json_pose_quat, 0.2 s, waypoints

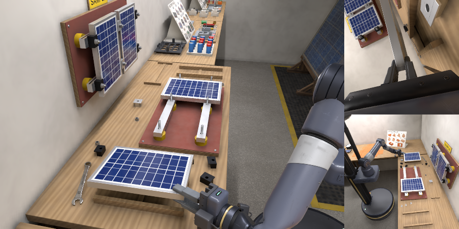R 568 378 91, 88 -46 -8, -1 15 -99, 18. Base. Camera 496 846 604, 16 -84 -52, -98 -19 1
{"arm": {"position": [0.568, 0.378, 0.091], "rotation": [0.388, -0.338, 0.651, -0.558], "gripper": 0.018}, "base": [0.000, 0.000, 0.000]}

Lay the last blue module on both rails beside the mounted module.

{"arm": {"position": [0.563, 0.351, 0.099], "rotation": [0.390, -0.334, 0.636, -0.577], "gripper": 0.000}}
